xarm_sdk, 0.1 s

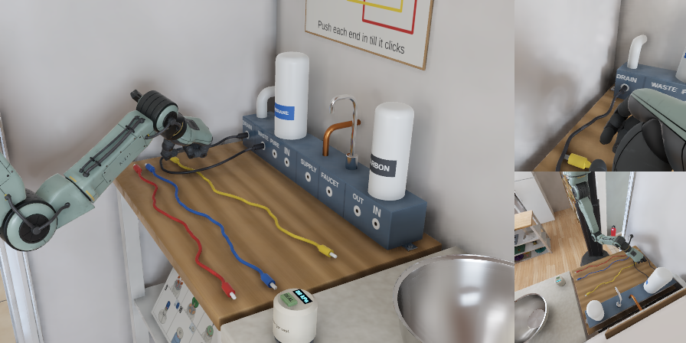R 471 484 893, -26 47 -85, 83 56 5, 13, tips 22 34 129, 23 78 131, 8 52 90, -14 48 80. Base. Camera 568 -889 1465, 6 91 -41, 100 -7 0
arm.set_servo_cartesian([471.2, 483.5, 893.0, 176.5, -32.1, 126.0])
arm.set_gripper_position(93)
arm.move_thumb(21.7, 33.8, 128.8)
arm.move_index(23.4, 78.4, 130.5)
arm.move_middle(7.7, 52.5, 89.8)
arm.move_ring(-13.8, 48.3, 79.9)
base.move(0.0, 0.0, 0.0)

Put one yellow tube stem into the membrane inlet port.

arm.set_servo_cartesian([464.7, 490.7, 888.8, 181.1, -32.1, 123.5])
arm.move_thumb(21.8, 33.9, 128.7)
arm.move_index(23.4, 78.1, 130.5)
arm.move_middle(7.6, 52.8, 90.1)
arm.move_ring(-13.8, 48.3, 80.0)
